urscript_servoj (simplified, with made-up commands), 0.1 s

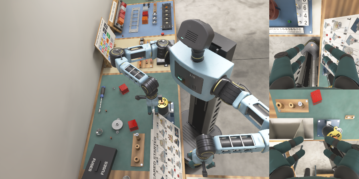R joints 99 31 -85 121 -78 94 45, 339 -47 1062, -2 0 -100, -70 -72 1, 46, tips 19 -31 115, 19 31 115, -19 31 115, -19 -31 115. L joints 138 76 -126 118 -76 95 -6, 399 330 1078, 0 -1 -100, 71 -71 0, 50, tips 19 33 131, 19 -33 132, -19 -33 131, -19 34 131. Torso joints 725. Base. Camera 710 474 2124, -28 -53 -80, -75 64 -16
right: servoj([1.7250, 0.5400, -1.4783, 2.1162, -1.3546, 1.6479, 0.7908])
right: rq_move(151)
right: set_thumb([0.019, -0.031, 0.115])
right: set_index([0.019, 0.031, 0.115])
right: set_middle([-0.019, 0.031, 0.115])
right: set_ring([-0.019, -0.031, 0.115])
left: servoj([2.4046, 1.3301, -2.1968, 2.0536, -1.3203, 1.6510, -0.1090])
left: rq_move(140)
left: set_thumb([0.019, 0.033, 0.131])
left: set_index([0.019, -0.033, 0.132])
left: set_middle([-0.019, -0.033, 0.131])
left: set_ring([-0.019, 0.034, 0.131])
set_torso([0.725])
set_base([0.000, 0.000, 0.0000])

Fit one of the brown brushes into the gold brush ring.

right: servoj([1.7282, 0.5450, -1.4747, 2.1322, -1.3516, 1.6475, 0.8017])
right: rq_move(150)
left: servoj([2.4126, 1.3403, -2.1934, 2.0699, -1.3207, 1.6590, -0.0998])
left: set_thumb([0.019, 0.034, 0.130])
set_base([0.035, 0.015, 0.0030])
